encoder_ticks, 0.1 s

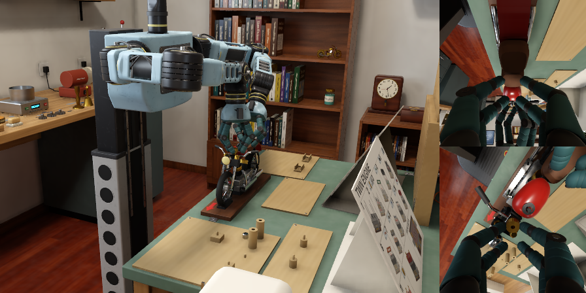R joints 94 29 -99 122 85 -89 56, 349 -77 982, 9 -11 -99, 79 62 0, 19, tips 19 -17 131, 19 18 131, -19 16 131, -19 -16 131. L joints 79 63 -97 132 -89 45 63, 338 46 972, 1 -62 -79, 100 1 1, 22, tips 18 19 130, 19 -20 130, -19 -13 128, -19 13 128. Torso joints 740. Base. Camera 803 -1242 1370, -38 88 -29, 91 40 2
3116,2373,921,3439,3013,1033,2683,19,19,-17,131,19,18,131,-19,16,131,-19,-16,131,2945,2767,942,3555,1035,2557,2766,22,18,19,130,19,-20,130,-19,-13,128,-19,13,128,740,0,0,2048

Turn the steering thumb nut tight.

3099,2369,931,3418,3057,1009,3102,12,19,-12,129,19,10,128,-19,10,129,-19,-10,129,2936,2763,935,3547,1028,2548,2761,7,18,15,129,17,-14,129,-19,-12,128,-19,12,128,742,0,0,2048
